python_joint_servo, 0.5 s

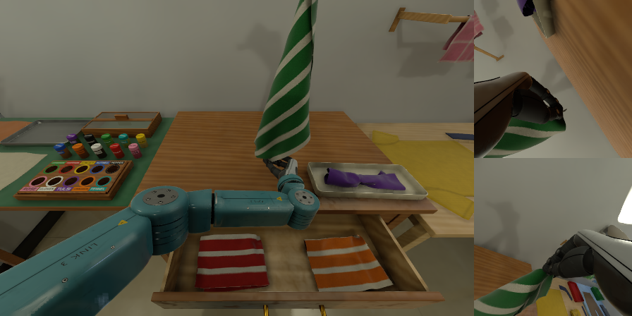R joints 143 1 -88 44 61 -102 57, 613 -124 1362, 29 -24 -92, 81 -45 37, 0, tips 13 49 124, 21 48 125, 2 50 127. L joints 74 -15 -95 68 -16 -85 16, 599 -101 916, 76 61 -22, -63 77 -4, 0, tips 16 -44 125, 21 -53 126, 3 -45 125. Torso joints 247. Base. Head 0 42. Camera 177 0 1307, 74 0 -67, 0 -100 0
right.servo_j([2.497, 0.011, -1.538, 0.776, 1.056, -1.782, 0.997])
right.gripper.move(0.000)
right.move_thumb(0.013, 0.049, 0.124)
right.move_index(0.021, 0.048, 0.125)
right.move_middle(0.002, 0.050, 0.127)
left.servo_j([1.295, -0.261, -1.659, 1.179, -0.279, -1.492, 0.283])
left.gripper.move(0.000)
left.move_thumb(0.016, -0.044, 0.125)
left.move_index(0.021, -0.053, 0.126)
left.move_middle(0.003, -0.045, 0.125)
torso.move(0.247)
base.move(0.000, 0.000, 0.000)
head.move(0.001, 0.734)

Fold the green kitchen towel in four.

right.servo_j([2.467, 0.112, -1.513, 0.956, 1.061, -1.782, 1.079])
right.move_thumb(0.019, 0.077, 0.110)
right.move_index(0.019, 0.029, 0.115)
right.move_middle(0.005, 0.037, 0.119)
left.servo_j([1.324, -0.149, -1.574, 1.362, -0.176, -1.464, 0.227])
left.move_thumb(0.019, -0.074, 0.110)
left.move_index(0.019, -0.031, 0.116)
left.move_middle(0.006, -0.037, 0.119)
